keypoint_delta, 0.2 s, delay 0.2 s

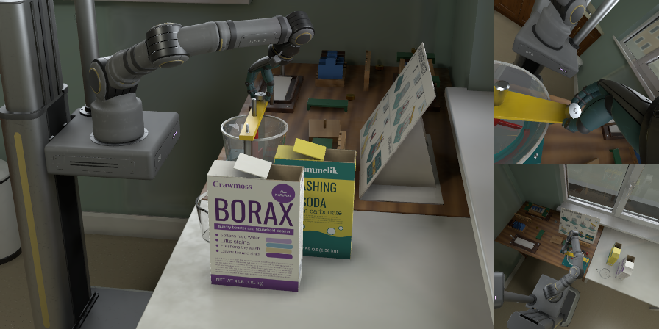R 25 645 1798, 0 100 0, -76 0 65, 30, tips 12 18 104, 18 61 105, 4 61 105. Base. Camera 821, -1 42 91, 100 1 0

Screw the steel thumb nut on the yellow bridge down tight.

R498499500493500504512501497t500505500i500496500m500495500 B500500500
